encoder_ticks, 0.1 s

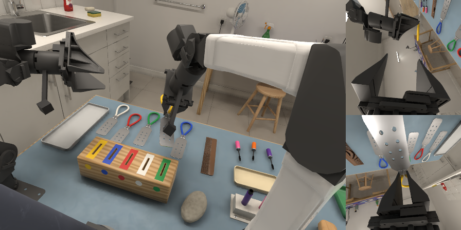R joints 43 3 98 44 95 25, 344 -28 153, 47 32 -82, -32 93 18, 17. L joints -6 -38 151 -19 25 54, 293 154 237, 51 -86 -3, 45 30 -84, 75. Camera -131 -133 489, 80 15 -57, 27 -95 13
2539,2085,3168,2545,3128,2338,17,1980,1614,3768,1837,2329,2657,75

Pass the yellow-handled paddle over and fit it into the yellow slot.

2531,2000,3239,2497,3078,2279,7,2019,1647,3720,1861,2315,2582,75
